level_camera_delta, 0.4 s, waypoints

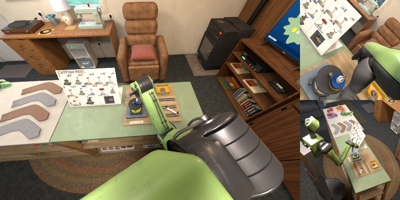R -89 544 406, 0 100 0, -47 0 88, 71, tips 15 -11 123, 16 105 124, 6 43 79, -10 40 66. Base. Head -31 56. Camera 759, 0 83 56, 100 0 0

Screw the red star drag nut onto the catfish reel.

R517498494500506500482t500516501i499489501m500501495r500500500 B500500500 E500500
